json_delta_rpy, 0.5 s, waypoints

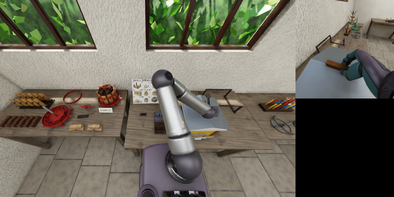R 435 -319 1097, 55 -3 -84, 0 -100 4, 12, tips 14 34 124, 23 61 125, 6 61 125, -10 44 56, -20 38 54. Base. Head 0 52. Camera 19 153 1761, 61 0 -79, 0 -100 0

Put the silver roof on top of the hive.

{"arm": {"position": {"x": 2.0, "y": -7.3, "z": -18.2}, "rotation": {"roll": -0.1, "pitch": -0.5, "yaw": -0.2}, "grip": 0.01, "thumb": {"thumb_x": 5.7, "thumb_y": 33.4, "thumb_z": -15.2}, "index": {"index_x": -1.6, "index_y": -17.5, "index_z": -6.9}, "middle": {"middle_x": -0.3, "middle_y": -16.8, "middle_z": -9.0}, "ring": {"ring_x": -0.1, "ring_y": 0.2, "ring_z": -0.4}, "little": {"little_x": 0.7, "little_y": 0.0, "little_z": 0.4}}, "base": {"forward": -0.7, "left": -0.2, "turn_left": 0.0}}
